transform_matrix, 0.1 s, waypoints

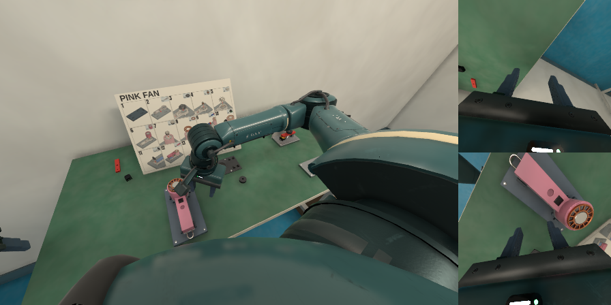R 357 -132 75, 11 10 -99, 75 65 15, 50. L 436 302 112, 33 6 -94, -12 99 2, 60. Base. Camera 95 -47 502, 58 -41 -71, -58 -82 0
right matrix: -0.657 0.746 0.111 0.357 0.754 0.650 0.096 -0.132 0.000 0.147 -0.989 0.075; gripper: 0.050
left matrix: -0.937 -0.119 0.328 0.436 -0.106 0.993 0.057 0.302 -0.332 0.019 -0.943 0.112; gripper: 0.060
base: 0.000 0.000 0.000

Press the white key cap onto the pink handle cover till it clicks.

right matrix: -0.234 0.942 0.243 0.390 0.972 0.225 0.063 -0.155 0.005 0.251 -0.968 0.075
left matrix: -0.939 -0.117 0.323 0.436 -0.104 0.993 0.058 0.302 -0.327 0.020 -0.945 0.112
